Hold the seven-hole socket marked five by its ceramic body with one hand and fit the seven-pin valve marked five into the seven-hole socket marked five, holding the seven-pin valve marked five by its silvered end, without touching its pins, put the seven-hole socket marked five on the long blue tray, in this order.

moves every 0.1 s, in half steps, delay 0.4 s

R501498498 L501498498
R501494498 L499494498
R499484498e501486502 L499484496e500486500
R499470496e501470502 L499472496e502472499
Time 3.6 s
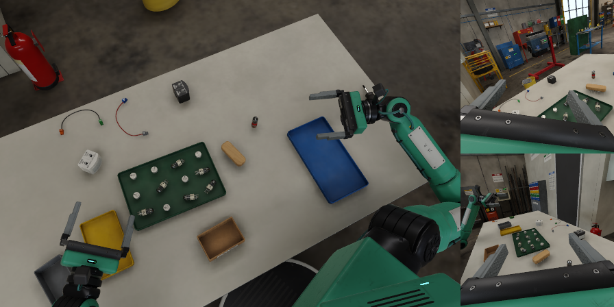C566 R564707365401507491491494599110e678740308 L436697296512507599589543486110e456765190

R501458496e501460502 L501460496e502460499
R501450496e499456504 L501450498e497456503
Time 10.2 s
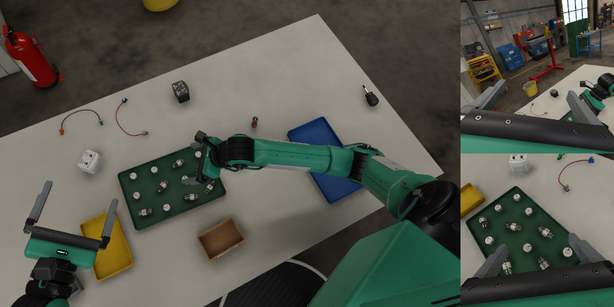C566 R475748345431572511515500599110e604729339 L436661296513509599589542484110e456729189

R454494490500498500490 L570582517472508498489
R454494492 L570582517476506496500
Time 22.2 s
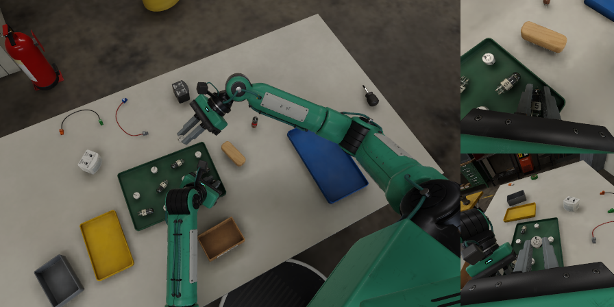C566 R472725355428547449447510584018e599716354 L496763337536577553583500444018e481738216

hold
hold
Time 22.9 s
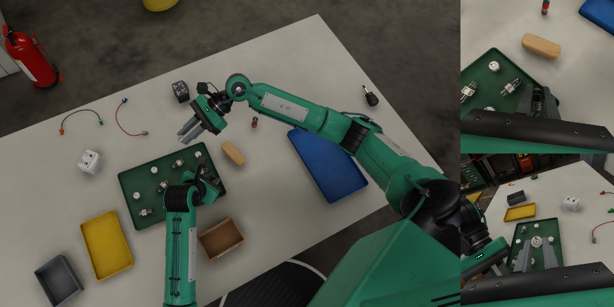C566 R472725355428547449447510584018e599716354 L496755337536577553583500444018e480737218

R502484487 L455408475520512469500
R504486486 L452414476518512470500
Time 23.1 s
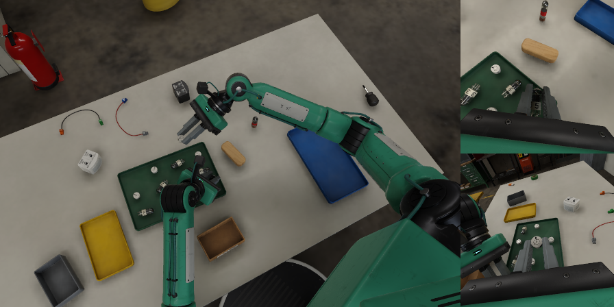C566 R472724355428547449447510584018e599716354 L496750337540574554582498443018e479736217

R506488484 L450418477518512470500
R505490482 L449424483518512470500
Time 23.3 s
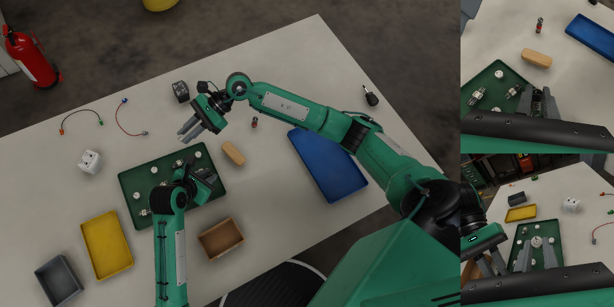C566 R472723354428547449447510584018e599716354 L493741335548567557580494440018e476736216

R503492482 L451430487518512470500
R503494482 L457434494518512470500
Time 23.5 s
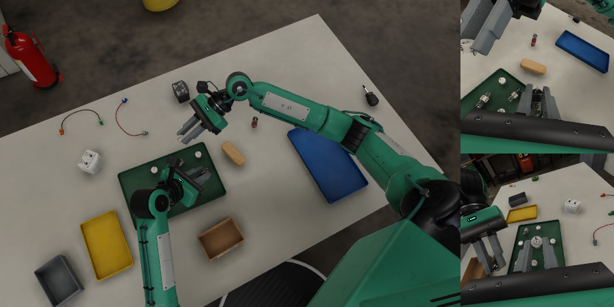C566 R472721353428547449447510584018e600716355 L488731333558557559576490436018e473735215

R505494482 L461438501518512470500
R505492482 L467442509518512470500
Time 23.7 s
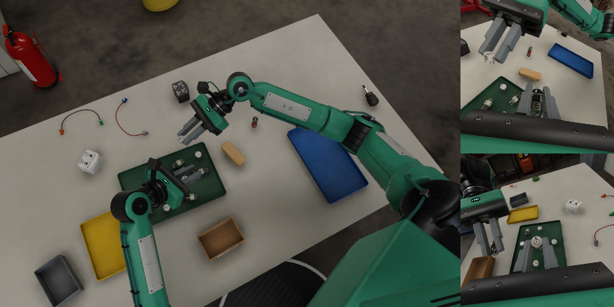C566 R473720352428547449447510584018e600715355 L483722331566546559572486432018e471733215

R503492482 L475448515519512472500
R503494482 L483456521519510472500
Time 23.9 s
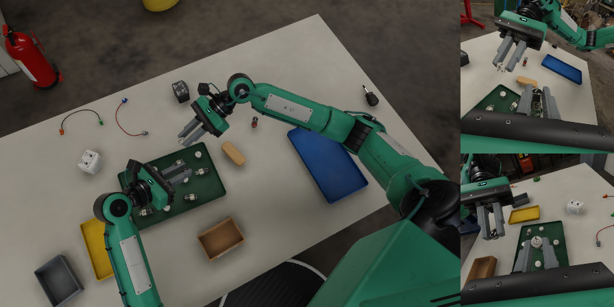C566 R473719350428547449447510584018e601716355 L478714329573534559567483427018e469732217

R503494482 L491460526518510470500
R503492482 L498466528518512470500
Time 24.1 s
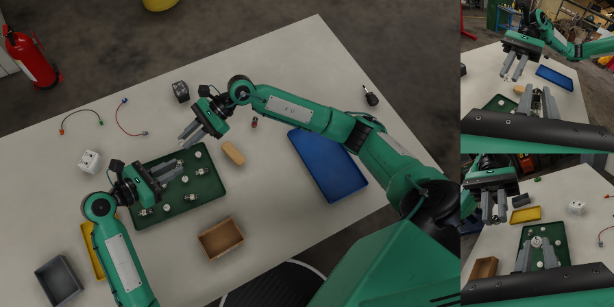C566 R474719348428547449447510584018e602716354 L473708330579522557561481423018e469730220

R503490482 L502474529518512470500
R501490483 L507484525518510470500
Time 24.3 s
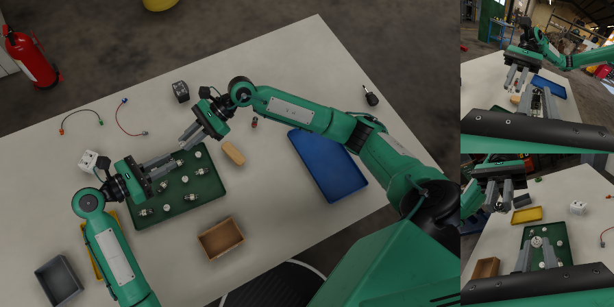C566 R474718347428547449447510584018e602716354 L470702331583509555555480419018e469728225

R498488486 L510490522517510472500
R497488488 L510496514514508477500
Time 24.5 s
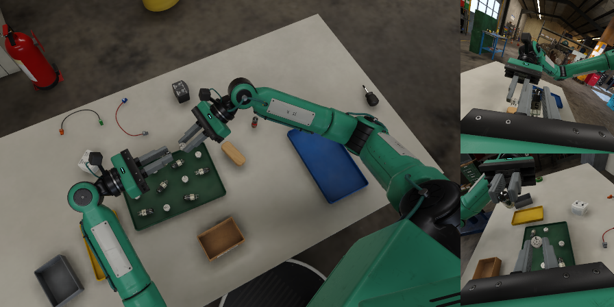C566 R474718345428547449447510584018e603716354 L469698334586496551550479416018e470727230

R498490492 L507502504510506485500
L504502499
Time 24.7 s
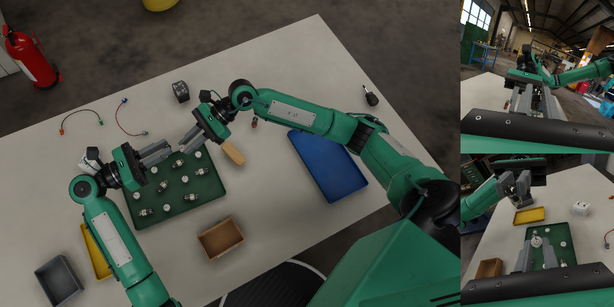C566 R475717344428547449447510584018e603716354 L469695338587483547543480412018e472724236

hold
R499496498 L501498496500500500500
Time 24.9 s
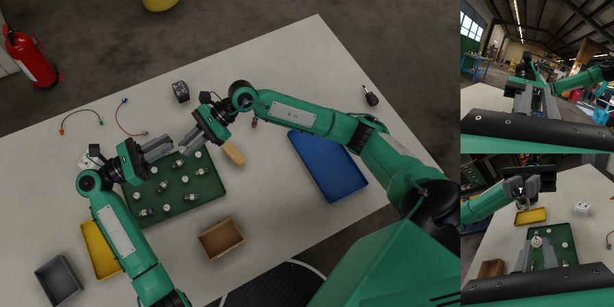C566 R475716342428547449447510584018e603716354 L470694340586470542538481409018e475723240

hold
hold
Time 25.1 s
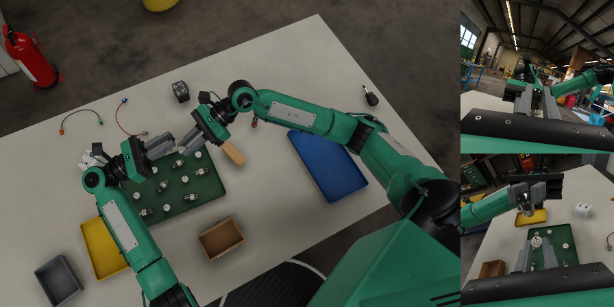C566 R474715342428547449447510584018e602716354 L471695342585463538534483408018e476722243

hold
L514504506502498501500
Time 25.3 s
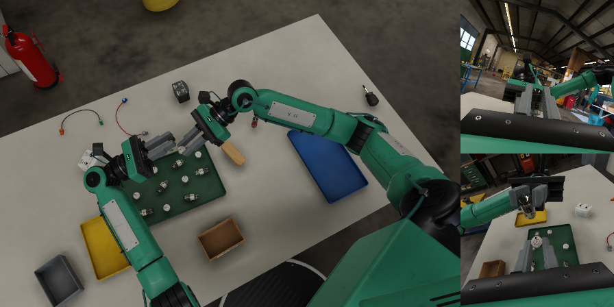C566 R474715342428547449447510584018e602716354 L471695342585463538534483407018e477722243

L527510515502494501500
L532514518502492501500
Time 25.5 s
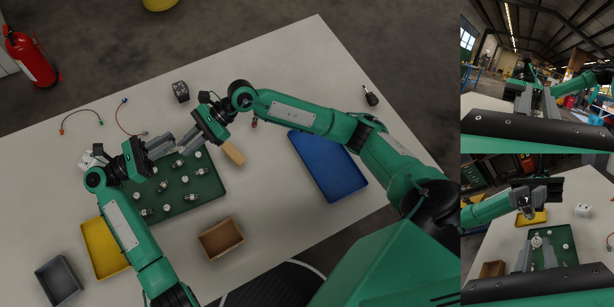C566 R474715342428547449447510584018e602716354 L471695342585462538534483408018e477722243

L529514514501492504500
L519516507501492504500
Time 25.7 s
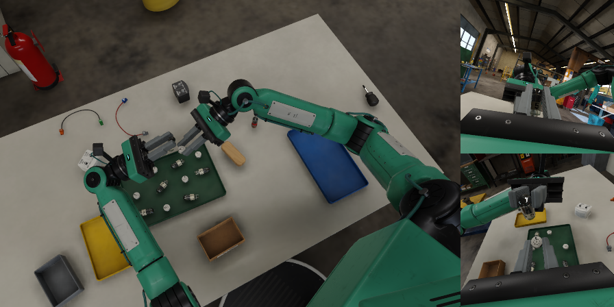C566 R474715342428547449447510584018e602716354 L471695342585463538534483408018e477722243

L511514501502492501500
L506512498
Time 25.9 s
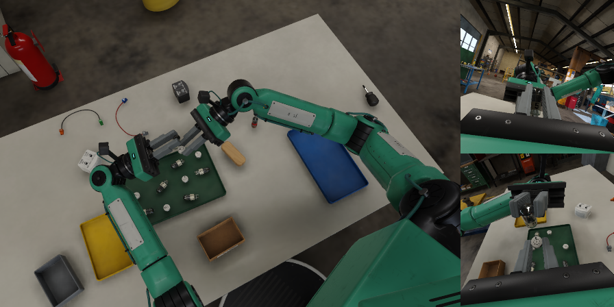C566 R474715342428547449447510584018e602716354 L474697344584462540536484408018e479722244

L501508496
L498508494
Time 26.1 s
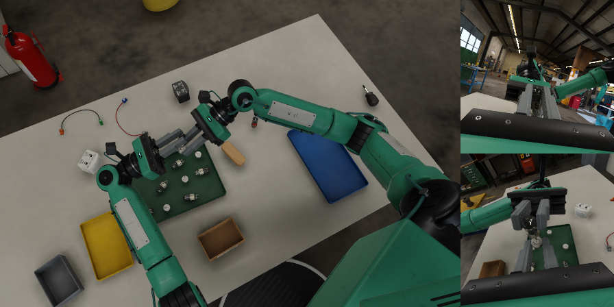C566 R474715342428547449447510584018e602716354 L477699346583464542539485409018e481724243

L496510495501498502500
L498508494
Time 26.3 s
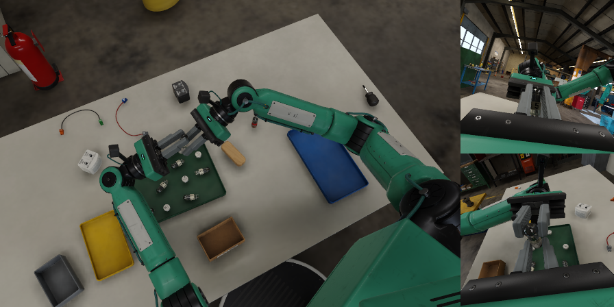C566 R474715342428547449447510584018e602716354 L478700346582463544542486410018e482725243

L498508492501496502500
L498506494501494502500
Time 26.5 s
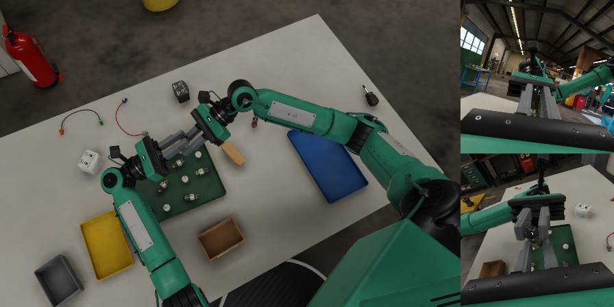C566 R474715342428547449447510584018e602716354 L478701346582463544542486410018e483725242

L498506494
L498506494
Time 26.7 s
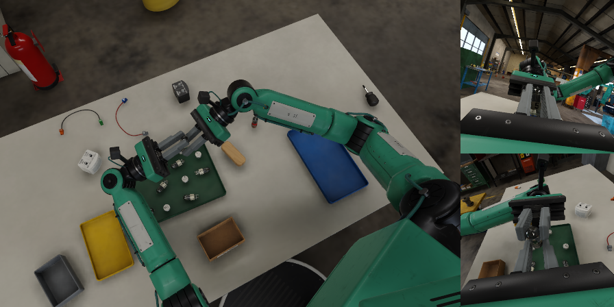C566 R474716342428547449447510584018e602716354 L478702346582464545543487411018e483725242

L498506494498502501500
L498506494
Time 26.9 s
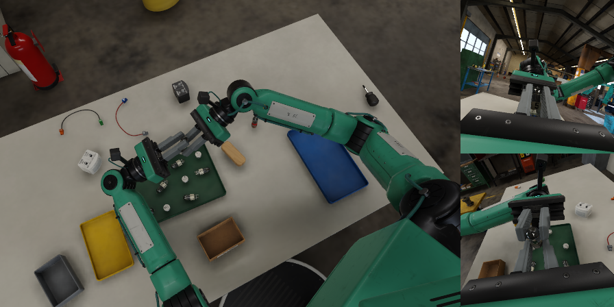C566 R474716342428547449446510584018e602716354 L477703346581464546544487411018e483726242

hold
hold
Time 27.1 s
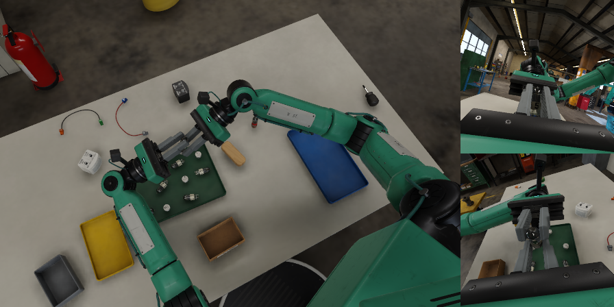C566 R474716342428547449446510584018e602716354 L477703346581464546545488412018e484726241

L498508492
L498512492
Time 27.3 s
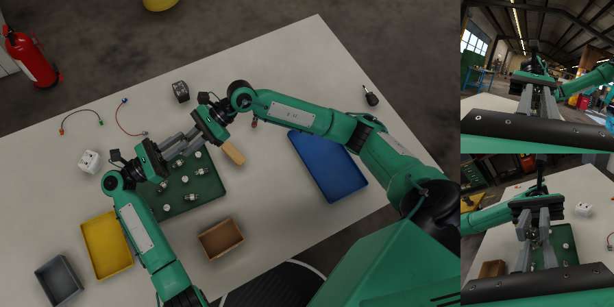C566 R474716342428547449446510584018e602716354 L477703346581464546544487411018e483726241

L496514493
L496514493
hold
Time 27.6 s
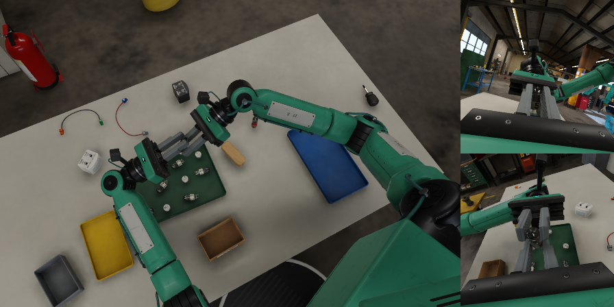C566 R474716342428547449446510584018e602716354 L477703346581464546544487411018e483726241

L498512492
hold
